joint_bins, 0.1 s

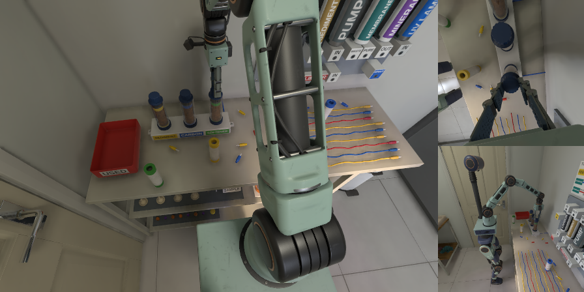R joints -9 36 -3 86 2 58 90, 580 59 228, 0 0 -100, 100 9 0, 38. Torso joints 439. Base. Head -8 57. Camera -10 126 742, 54 -7 -84, -13 -99 0

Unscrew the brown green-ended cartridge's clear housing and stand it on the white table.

134 129 138 126 121 131 91 1 128 128 128 128 128 128
